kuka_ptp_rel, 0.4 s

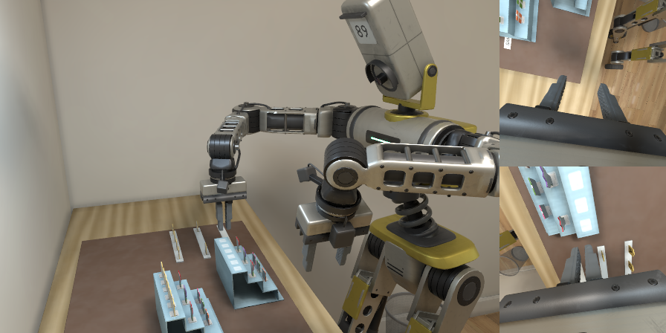R joints 91 40 -93 97 -90 87 -24, 466 -170 126, 1 0 -100, 99 -16 1, 9. L joints 112 57 -106 94 -60 85 -65, 444 243 221, -9 -33 -94, -98 18 3, 52. Torso joints 430. Base. Camera 856 816 605, -41 -86 -29, -90 43 -2

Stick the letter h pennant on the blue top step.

R: PTP_REL {A1 -3.71, A2 6.06, A3 -0.80, A4 -13.21, A5 -1.43, A6 -3.63, A7 -18.73}
R: GRIP(12.2)
L: PTP_REL {A1 -0.16, A2 0.05, A3 -0.08, A4 0.11, A5 -0.12, A6 -0.23, A7 -0.03}
SET_torso({t1 1.8})
